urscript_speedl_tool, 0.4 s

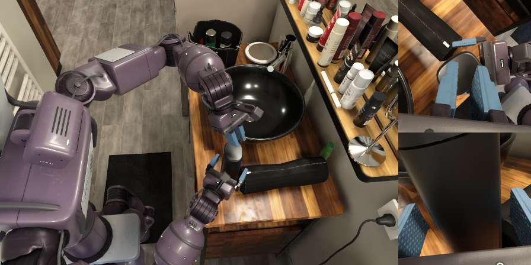R 113 866 465, 51 3 86, 86 1 -51, 94. L 115 709 471, 36 85 -39, -73 0 -68, 18. Camera 992, 1 82 57, 100 -1 0

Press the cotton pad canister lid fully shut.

speedl(in_tool([0.005, 0.002, -0.090, 0.00, 0.00, 0.00]), a=5) # right
rq_move(0) # right
speedl(in_tool([-0.006, -0.047, -0.140, -0.01, -0.01, -0.01]), a=5) # left
rq_move(40) # left
